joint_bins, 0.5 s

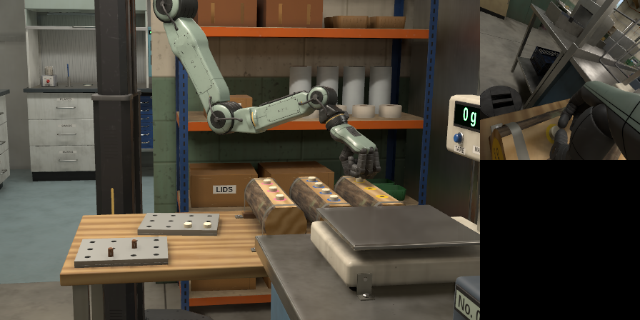R joints 32 24 86 -8 -73 13, 636 -350 918, 2 0 -100, 71 -70 1, 0, tips 22 43 126, 25 66 128, 8 52 86, -13 48 76. Torso joints 706. Base. Camera 294 -2102 1302, 0 98 -18, 100 0 1

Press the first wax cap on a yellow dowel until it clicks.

129 130 150 130 105 123 41 128 116 130 126 143 129 128 128 129 128 128 130 128 128 128 128
